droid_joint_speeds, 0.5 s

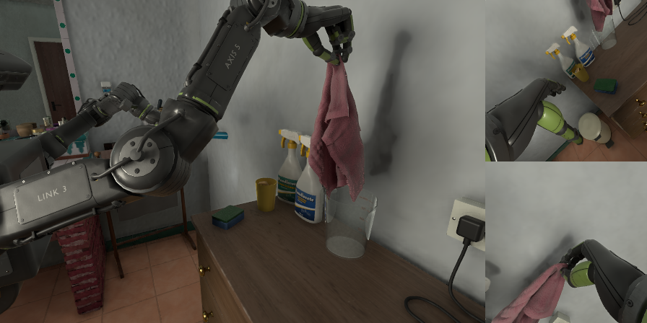R joints 106 23 -35 49 38 -65 9, 717 -281 474, 67 1 -74, 74 2 67, 0, tips 16 45 122, 25 58 126, 5 53 124, -10 43 56, -22 42 51. L joints 119 52 -87 122 79 -76 59, 452 135 229, 18 -5 -98, -94 27 -18, 96, tips 15 12 123, 21 -106 124, 4 -106 125, -13 -107 122, -28 -104 102. Torso joints 330. Camera 282 -696 427, 43 86 -29, 89 -45 -2

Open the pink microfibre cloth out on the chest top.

[0.15, 0.05, -0.02, 0.51, 0.13, -0.78, 0.28, 1.00, 0.000, 0.000, 0.000, 0.000, 0.000, 0.000, 0.000, 0.000, 0.000, 0.000, 0.000, 0.000, 0.000, 0.000, 0.000, 0.00, 0.00, 0.00, 0.00, 0.00, 0.00, 0.00, 0.00, 0.000, 0.000, 0.000, 0.000, 0.000, 0.000, 0.000, 0.000, 0.000, 0.000, 0.000, 0.000, 0.000, 0.000, 0.000, 0.000]
